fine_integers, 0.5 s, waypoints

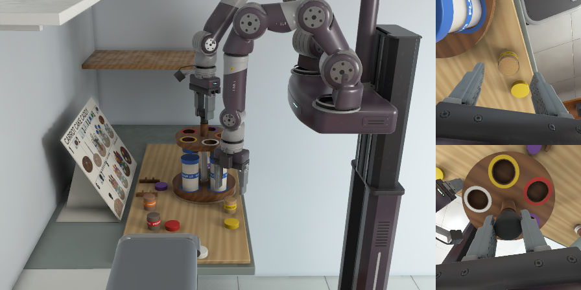R 424 -6 278, 1 1 -100, 63 -78 0, 38. L 345 145 97, 1 0 -100, -86 50 0, 70. Base. Camera 436 1548 798, -3 -93 -37, -100 3 1
42381,-564,27825,-29580,-10471,-136,3822,34530,14515,9731,-15601,27193,-4,7045,0,0,0

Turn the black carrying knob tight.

42393,-516,27889,-29582,-10461,-189,4845,34532,14547,9725,-15739,27038,71,7045,0,-44,-3
